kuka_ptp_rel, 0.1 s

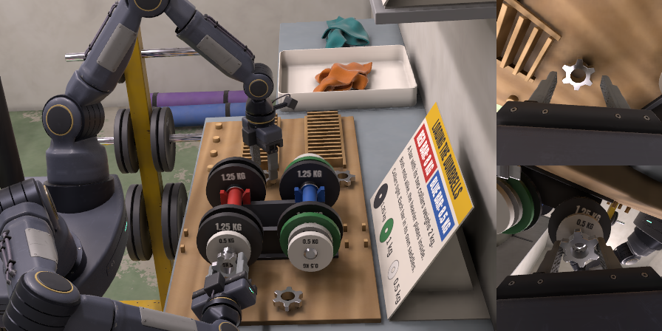R joints 64 66 48 93 18 71 28, 431 -183 930, 0 100 0, -90 0 -43, 53. L joints -15 38 -27 98 -5 44 29, 483 252 896, 0 0 -100, 54 -84 0, 69. Torso joints 518. Base. Camera 607 -1432 1853, -8 87 -49, 100 6 -7

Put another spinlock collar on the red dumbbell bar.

R: GRIP(44.5)
L: PTP_REL {A1 0.55, A2 0.95, A3 0.26, A4 0.07, A5 0.19, A6 -1.09, A7 -0.14}
